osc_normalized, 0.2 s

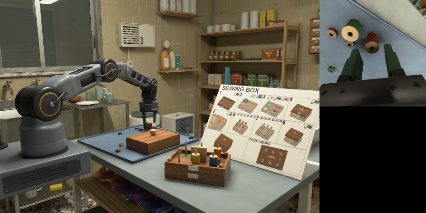R 661 175 62, -1 -1 -100, 70 -71 0, 42. Base. Camera -229 -947 381, 64 75 -17, 76 -65 -2

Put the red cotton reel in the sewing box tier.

[0.005, -0.002, -0.052, 0.000, 0.000, 0.000, 0.10, 0.000, 0.000, 0.000]
